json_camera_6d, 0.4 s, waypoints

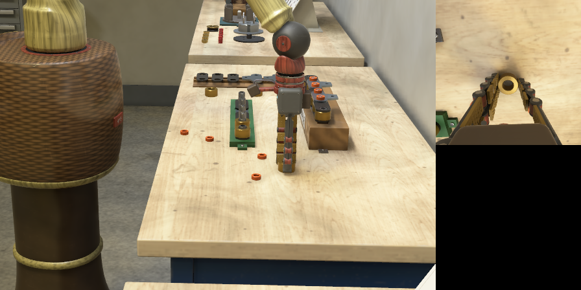R 158 34 1667, 0 94 34, -3 34 -94, 38. Base. Camera 623, 1 -94 -34
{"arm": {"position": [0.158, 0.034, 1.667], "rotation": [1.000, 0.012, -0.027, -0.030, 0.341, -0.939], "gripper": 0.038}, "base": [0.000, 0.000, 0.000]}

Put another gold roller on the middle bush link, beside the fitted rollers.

{"arm": {"position": [0.148, -0.045, 1.680], "rotation": [1.000, 0.012, -0.027, -0.030, 0.341, -0.940], "gripper": 0.030}, "base": [0.000, 0.000, 0.000]}
